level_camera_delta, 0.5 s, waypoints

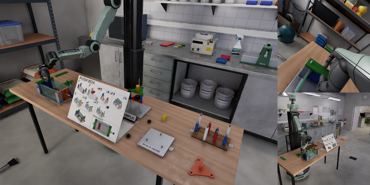R -756 634 1285, -8 100 1, -83 -8 56, 14, tips 22 33 129, 23 79 131, 8 54 76, -14 52 68. Base. Camera 734, 1 49 87, 100 -2 0

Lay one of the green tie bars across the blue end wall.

R500499500500500500504t500498500i500502500m500500500r500500500 B500500500
